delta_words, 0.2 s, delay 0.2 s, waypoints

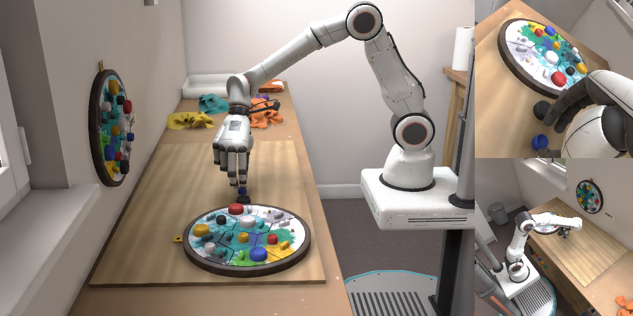R -13 619 1369, -1 100 -3, -24 -3 -97, 35, tips 21 39 177, 34 95 178, 9 95 178, -14 57 93, -30 55 85. Base. Camera 679, -2 37 93, 100 4 0

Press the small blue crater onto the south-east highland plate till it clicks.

R right 2 down 24 near 2 ccw 1 close 18t500508500i500488500m500490500r500500500l500500500 B500500500
